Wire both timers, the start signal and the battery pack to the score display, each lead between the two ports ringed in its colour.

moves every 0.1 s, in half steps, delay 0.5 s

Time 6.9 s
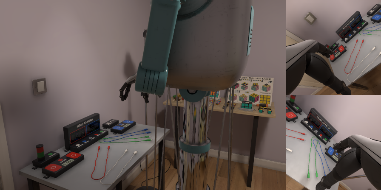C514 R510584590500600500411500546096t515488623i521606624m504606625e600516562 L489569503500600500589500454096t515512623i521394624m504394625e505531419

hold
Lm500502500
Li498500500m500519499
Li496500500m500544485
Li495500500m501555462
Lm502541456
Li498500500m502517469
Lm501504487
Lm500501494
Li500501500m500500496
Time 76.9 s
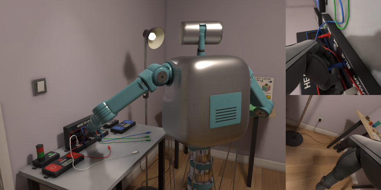C514 R625670650500600500462500593096t515488623i521606624m504606625e674602570 L402654591425564514478495403001t518466607i519444608m506456569e454584503

L498476501
L500474500i505523481m500499498
L502482499
L500492500
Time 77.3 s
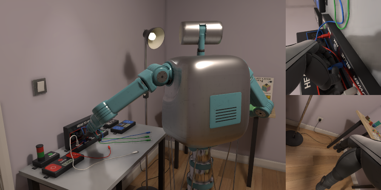C514 R625670650500600500462500593096t515488623i521606624m504606625e674602570 L402654590425565513478495403001t518466607i519444609m506456565e454584503

hold
hold
hold
L500500500
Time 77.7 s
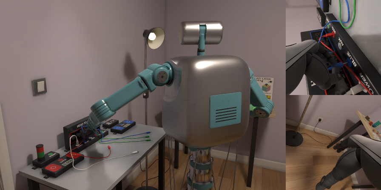C514 R625670650500600500462500593096t515488623i521606624m504606625e674602570 L402649591425564514478495403001t519466607i519444609m506456563e452580502

L500496500
L500486500
L500476500
L500472500
L500472500
L500476500
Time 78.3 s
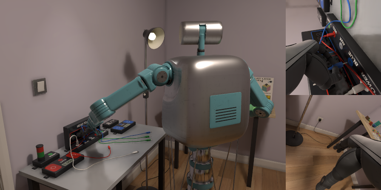C514 R625670650500600500462500593096t515488623i521606624m504606625e674602570 L402649591425564514478495403001t519466607i519444609m506455563e452580502

L500484500
L500492500
hold
hold
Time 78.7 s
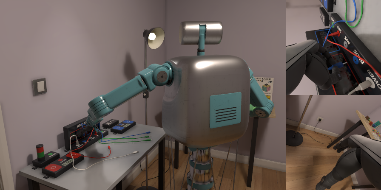C514 R625670650500600500462500593096t515488623i521606624m504606625e674602570 L402643591425564514478495403001t519466607i519444609m506455563e450575500

hold
L500502500
L500514500
L500526500
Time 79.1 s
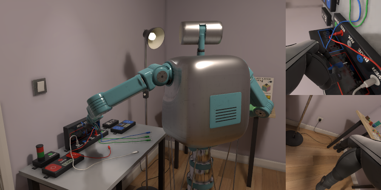C514 R625670650500600500462500593096t515488623i521606624m504606625e674602570 L402641591425564513478495403001t519466607i519444609m506455563e449574500

L498530501
L498528501
L500522500t502475482i506524480
L502514499
hold
L500502500
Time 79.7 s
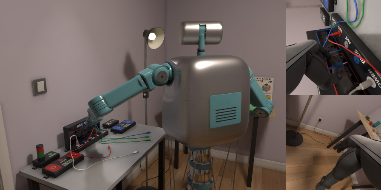C514 R625670650500600500462500593096t515488623i521606624m504606625e674602570 L402646591425564513478495403001t519466607i519444609m506455563e451577501

hold
hold
hold
hold
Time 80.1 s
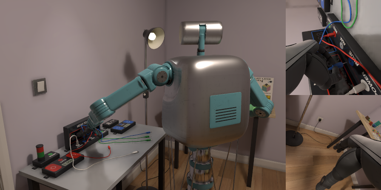C514 R625670650500600500462500593096t515488623i521606624m504606625e674602570 L402649591425564514478495403001t519466607i518444609m506455563e452580501

L499508498498500501500
L497514499495500503500
L498514501
L500512500
L500510500
L500510500
hold
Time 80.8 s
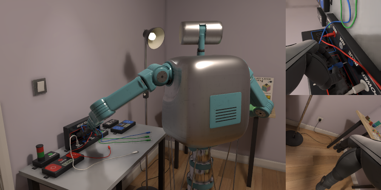C514 R625670650500600500462500593096t515488623i521606624m504606625e674602570 L402650590424564513478494403001t519466607i518444609m506455563e452581502

hold
hold
hold
L500506500506500499500
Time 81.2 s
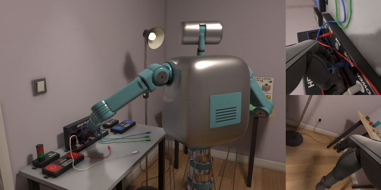C514 R625670650500600500462500593096t515488623i521606624m504606625e674602570 L402652591424564512478493403001t519466607i518444609m506455563e453583503

L500508500512500497500
L501508497517500497500
L502508499519500496500
L501510497519500496500
L499512498519500496500
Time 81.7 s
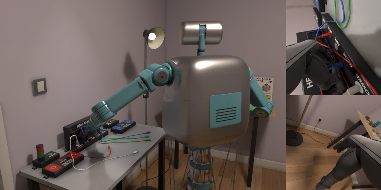C514 R625670650500600500462500593096t515488623i521606624m504606625e674602570 L402653591424564512478493403001t519466607i518444609m506455563e454584503

L501514497514500496500
L501516497508500498500
L499518498
L499520498502498499500
